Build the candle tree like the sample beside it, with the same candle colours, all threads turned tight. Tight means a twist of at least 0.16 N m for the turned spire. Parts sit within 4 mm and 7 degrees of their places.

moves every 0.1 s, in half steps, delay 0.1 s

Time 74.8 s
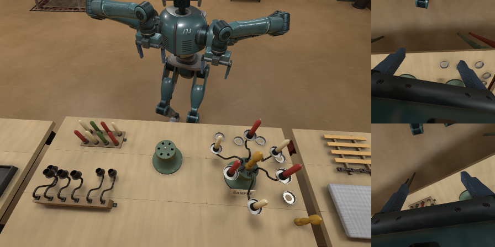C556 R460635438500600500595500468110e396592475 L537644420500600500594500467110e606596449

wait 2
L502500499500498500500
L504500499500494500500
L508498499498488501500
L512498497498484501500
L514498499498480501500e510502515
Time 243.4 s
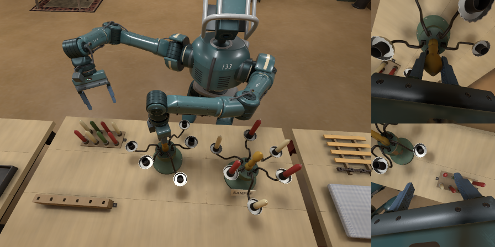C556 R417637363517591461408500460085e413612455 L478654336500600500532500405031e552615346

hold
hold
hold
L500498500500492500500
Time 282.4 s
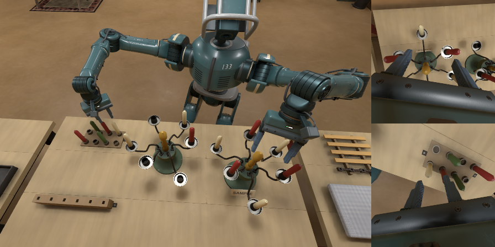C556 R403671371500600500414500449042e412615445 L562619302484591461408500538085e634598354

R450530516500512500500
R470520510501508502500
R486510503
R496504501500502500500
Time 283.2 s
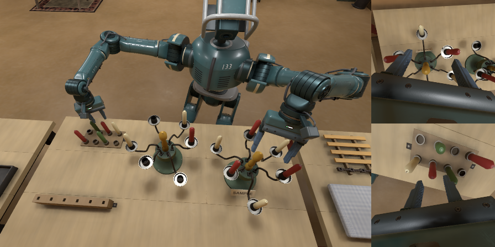C556 R395677373500600500410500456042e412618446 L563619302484591461408500538085e634598354

R502562499
R502560499498500501496
R503550501
R501538502500500500462
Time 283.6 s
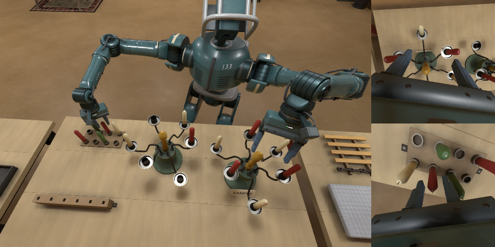C556 R396690373500600500410500456038e411622446 L563619302484591461408500538085e634598354

R500526500
R499514498
R499504498
R500504500
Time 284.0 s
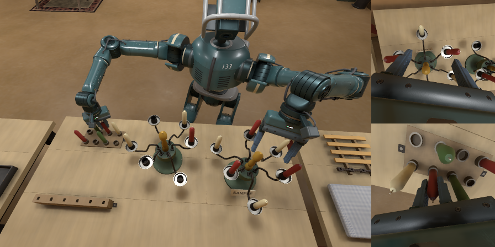C556 R396694373500600500410500456019e411623445 L563619302484591461408500538085e634598354

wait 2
R500476500
R500444500
R504416499
R510406498500496500500
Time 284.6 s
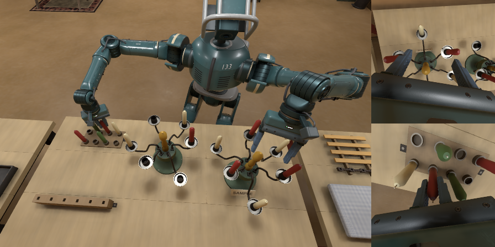C556 R396688373500600500410500456019e411622446 L562620302484591461408500538085e634598354

R523394497500492500500
R537382496500486500500
R555386493502480499500
R571394489502474499500e514456486
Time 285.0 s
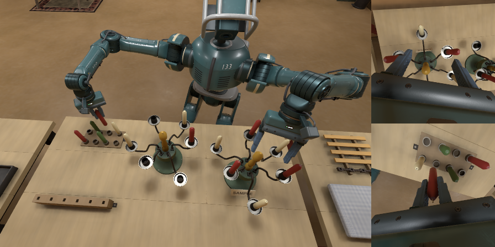C556 R400665373500600499413500450019e412616447 L562619302484591461408500538085e634598354

R587406487500470500500e517454483
R598416487500466500500e518458480
R609430487500462500500e517462474
R614442485500458500500e520462468
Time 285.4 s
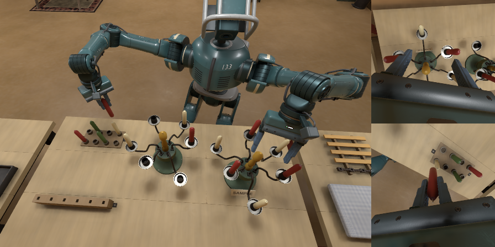C556 R418645370500600500426499433019e415607443 L563620302484591461408500538085e634598354

R619456485501458497500e524464463
R618466483501458497500e527466459
R608478485500460500500
R592488487500466500500
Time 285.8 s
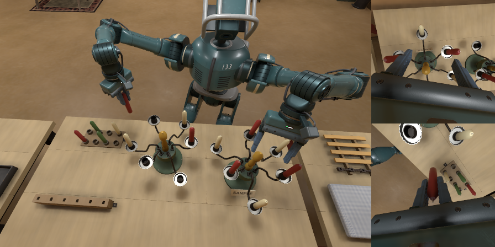C556 R446634366500600500454500411019e422597433 L563620302484591461408500538085e634598354

R564500492499478498500
R541504494499486498500
R518504497
hold
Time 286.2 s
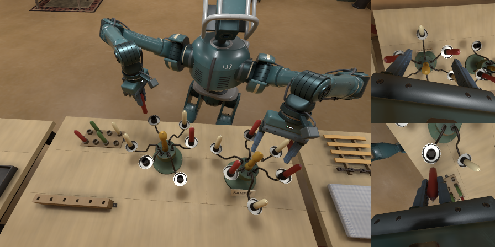C556 R459633365500600500468500405019e424596429 L562619302484591461408500538085e634598354

hold
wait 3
R498500501
hold
hold
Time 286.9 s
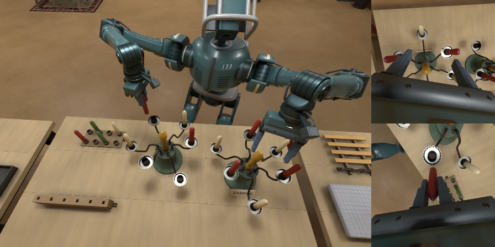C556 R459634365500600500468500405019e424596429 L563620302484591461408500538085e634598354

hold
R516500491
R532502483
R536504481
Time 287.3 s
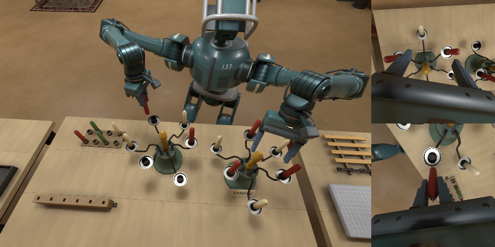C556 R461634364500600500468500405019e424596428 L562619302484591461408500538085e634598354

R529508486
R516514491e507496491
R506522498
R500526500
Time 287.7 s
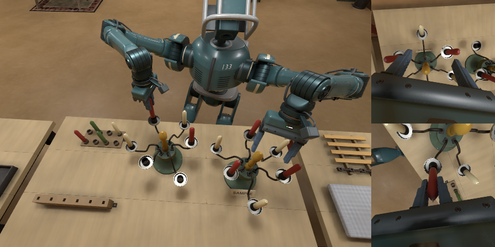C556 R466636361500600500468500405019e427594424 L563620302484591461408500538085e634598354

R498526501
R500516500
R500508500
hold
